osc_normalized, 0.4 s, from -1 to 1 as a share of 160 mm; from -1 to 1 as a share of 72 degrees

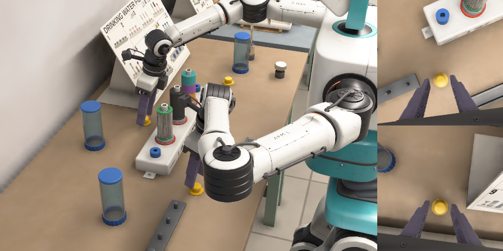R 634 -53 886, 21 0 -98, 1 -100 0, 49. L 385 199 910, 20 -5 -98, -25 -97 0, 47. Base. Camera 51 1238 1807, 27 -78 -56, -95 -32 0

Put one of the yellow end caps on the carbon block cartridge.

[0.002, -0.001, -0.032, 0.000, 0.000, 0.000, 0.85, 0.000, 0.000, 0.000, 0.000, 0.000, 0.000, 0.26, 0.000, 0.000, 0.000]
